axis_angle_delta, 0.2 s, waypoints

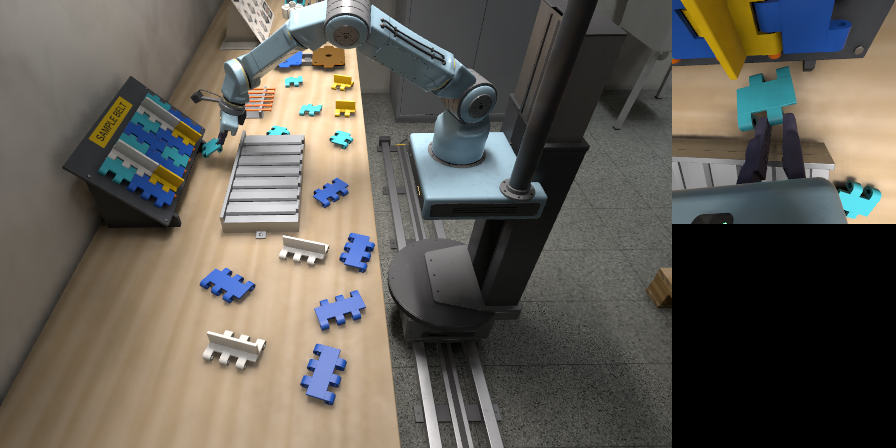R 735 7 67, 43 8 -90, 18 -98 0, 15. Base. Camera 417 1092 738, 0 -73 -68, -100 1 -1

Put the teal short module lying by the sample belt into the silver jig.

position: -0.8 -0.1 2.1; rotation: 0.30 -0.33 0.89 0.1; gripper: 1.0
base: 0.0 0.0 0.0
